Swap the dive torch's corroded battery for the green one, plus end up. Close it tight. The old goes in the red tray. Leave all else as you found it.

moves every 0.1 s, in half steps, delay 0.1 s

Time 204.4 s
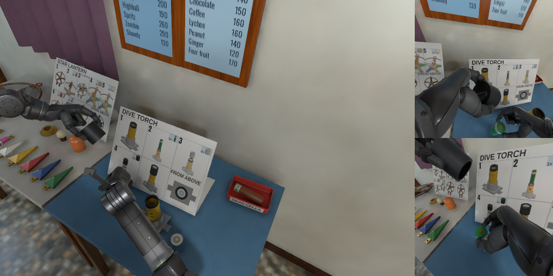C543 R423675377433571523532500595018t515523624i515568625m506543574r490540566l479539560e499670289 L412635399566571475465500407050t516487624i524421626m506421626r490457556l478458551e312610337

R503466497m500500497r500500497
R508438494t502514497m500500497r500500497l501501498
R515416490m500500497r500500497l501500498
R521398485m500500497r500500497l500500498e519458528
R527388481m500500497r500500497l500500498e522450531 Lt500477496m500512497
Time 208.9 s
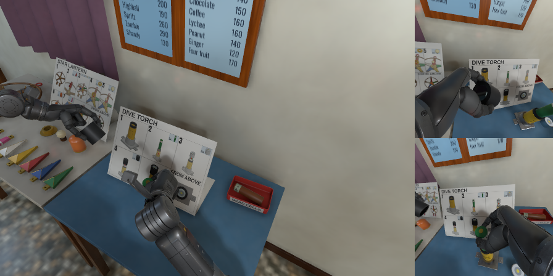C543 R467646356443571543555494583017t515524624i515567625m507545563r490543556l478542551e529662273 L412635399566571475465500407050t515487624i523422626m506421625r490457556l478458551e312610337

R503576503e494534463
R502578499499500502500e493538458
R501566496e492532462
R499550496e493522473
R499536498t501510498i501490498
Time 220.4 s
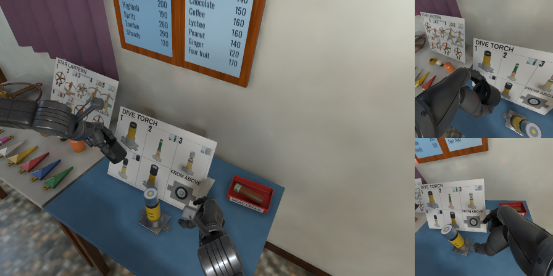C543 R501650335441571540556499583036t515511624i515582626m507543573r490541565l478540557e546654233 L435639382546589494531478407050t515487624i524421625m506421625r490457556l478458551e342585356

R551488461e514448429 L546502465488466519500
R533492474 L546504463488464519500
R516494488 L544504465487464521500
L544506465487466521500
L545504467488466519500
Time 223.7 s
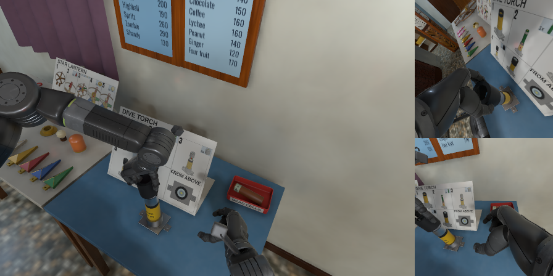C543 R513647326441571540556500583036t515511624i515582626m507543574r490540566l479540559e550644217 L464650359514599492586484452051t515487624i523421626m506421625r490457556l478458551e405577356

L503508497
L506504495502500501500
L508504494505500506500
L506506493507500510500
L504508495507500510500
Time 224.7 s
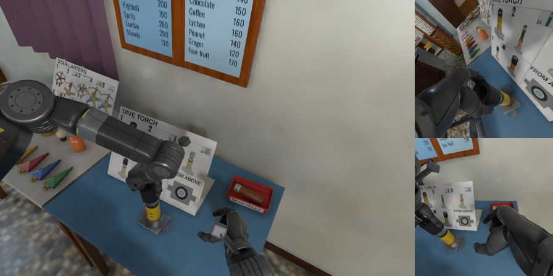C543 R512647327441571540555500583036t515511624i515582626m507543574r490540566l479540559e550644217 L466656358506600497587493451051t514487624i523421626m507420626r490457556l478458551e412580354

L496510499
L498510499
L498510499
L496512499
L496510499
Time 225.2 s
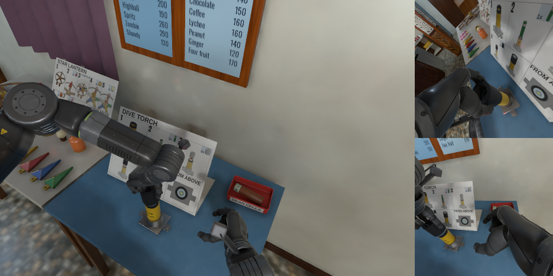C543 R512647327441571540556500583036t515511624i515582626m507543574r490540566l479540559e550644217 L466659358506600497587493451051t514487624i523421626m507420626r490457556l478458551e413582354

L496510501
L496510501t503477496i499511498m499512497
L498510499e507500496
L501506498
L503502497501500502500
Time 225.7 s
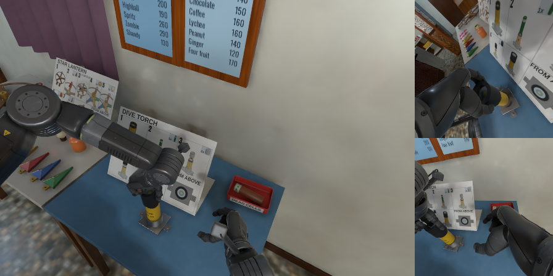C543 R512647327441571540556500583036t515511624i515582626m507543574r490540566l479540559e550644217 L466662358506600497587493451050t516487624i523421625m506421625r490457556l478458551e413583355

L503502497503500505500
L501504496504500507500
L501506498504500507500
L499508498505500506500
hold
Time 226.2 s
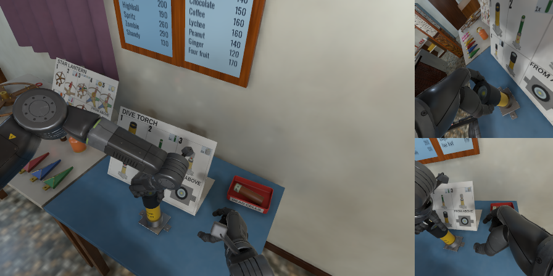C543 R513647327441571540556500583036t515511624i515582626m507543574r490540566l479540559e550644217 L466663358501600499587499451050t516487624i523421625m506421625r490457556l478458551e417584353

hold
Lt500477496
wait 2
L498502499500518500500
L498502499500546500500
L496502499500580500500
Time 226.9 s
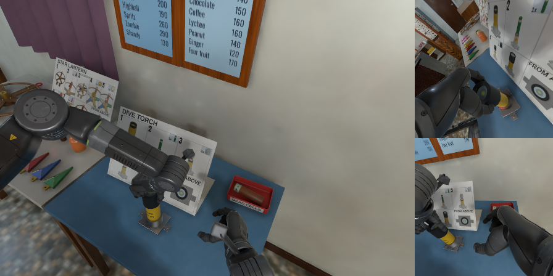C543 R513647327441571540556500583036t515511624i515582626m507543574r490540566l479540559e550644218 L466663358500600500584500445050t515487624i523421625m506421625r490457556l478458551e418584352

L496502499498606499500
L496502499500620500500e430492532
L496502499500626500500
L496502499500626500500
L496502499500628500500e393496529
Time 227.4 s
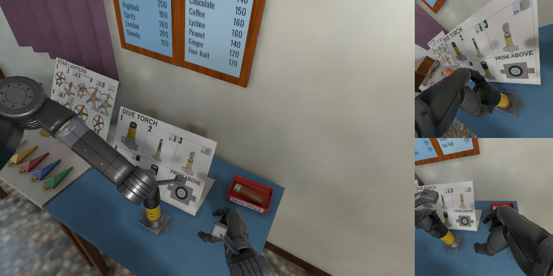C543 R512647327441571540556500583036t515511624i515582626m507543574r490540566l479540559e550644217 L467664358500600500510500400050t516487624i523422625m506421625r490457556l478458551e405581358

L496502499500628500500
L496502499500628500500e386510521
L496500499500616500500
L496500499501604498500e424504505
L494502498498590499500
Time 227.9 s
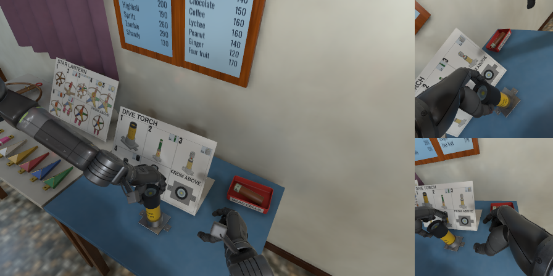C543 R512647327441571540556500583036t515511624i515582626m507543574r490540566l479540559e550644217 L467664358499600500421499439050t516487624i523421625m506421625r490457556l478458551e380581363

L494502498498580499500
L496502499501570498500t499477496
L496500501501564498500e477542514
L496500501500562500500e469580526
L498500501498566499500e473602529
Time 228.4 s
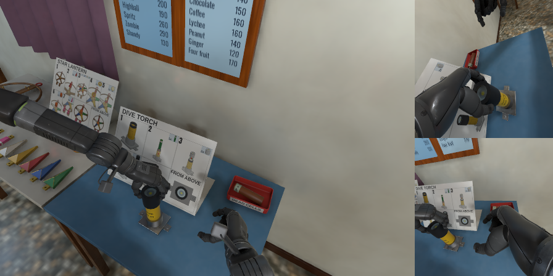C543 R513647326441571540556500583036t515511624i515582626m507543574r490540566l479540559e550644217 L467664358499600501400500496050t515487624i523421625m506421625r490457556l478458551e371583363

L496500501498574499500
L496500501498582499500
L498500501500592500500
L498500501500608500500
L498500501500620500500e593544504
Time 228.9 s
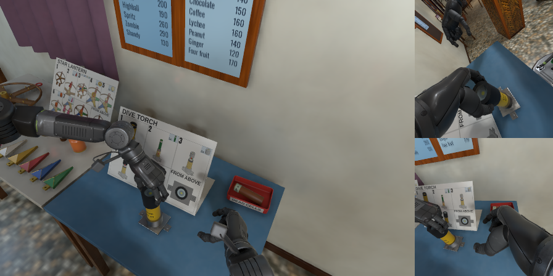C543 R512647327441571540556500583036t515511624i515582626m507543574r490540566l479540559e550644217 L466664358499600501419499559050t515486624i523421625m506421625r490457556l478458551e371604369

L498500501498626499500
L498500501500626500500e616514488
L498500499500628500500
L498498499500618500500t499488498i500505499m500506499e608498473
L498498499499598502500t500499500i500499500m500500501
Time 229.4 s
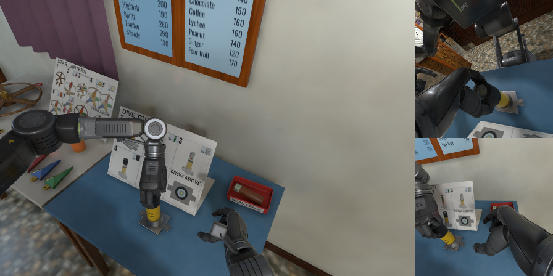C543 R512648327441571539556500583036t515511624i515582626m507543574r490540566l479540559e550644217 L466664358500600500510500600051t515487624i523421625m506421625r490457556l478458551e395611368

L498498499500568500500t500501500m500499500
L498498499502536501500t500502500i500499500m500499500
L498498499502498501500t499502500i500498500m500498499
L496498501502460501500t499502500i500497500m500497500e474498511
L496498501500424500500t499503500i500497500m500497500
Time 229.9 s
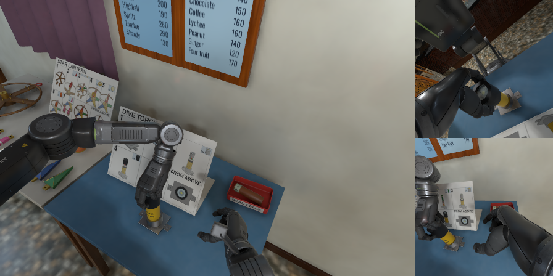C543 R513647327441571540556500583036t515511624i515582626m507543574r490540566l479540559e550644217 L467664358500600500542500591056t516490624i524418625m506418625r490457556l478458551e407611364

L496498501500398500500t500502500r500501502l500501501e414500525
L496498499498382499500r500500504l501502505
L496498499501376498500t500499500r500501504l501501504e384488518
L498498499501374498500r500502506l501502504
L498496499501372498500l501502503e393464502
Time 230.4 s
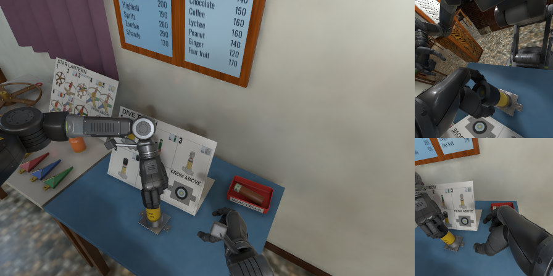C543 R512647327441571540555500583036t515511624i515582626m507543574r490540566l479540559e550644217 L466664358499600501456499590061t515491624i524416625m506416625r490458560l478460555e387610369

L499496498499384498500r500501504l501502503e414446494
L499496498499400498500l500500502
L499496498501414498500r500500502e469426485
L499498498501422498500l500499501
L499496498501428498500
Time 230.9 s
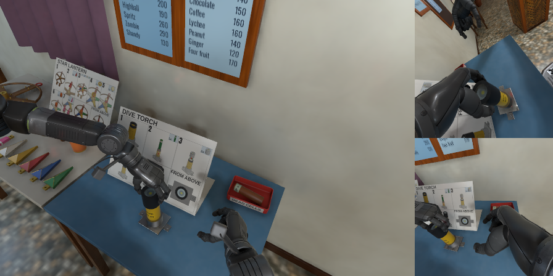C543 R512647327441571540556500583036t515511624i515582626m507543574r490540566l479540559e550644217 L466664358499600500403499524060t515491624i524416625m506416625r490460566l479461558e369598368

L499498498500434500500l500500501
L499498498500436500500e514464489
L499498498500432500500
L498498499501422498500
L499496502501414498500
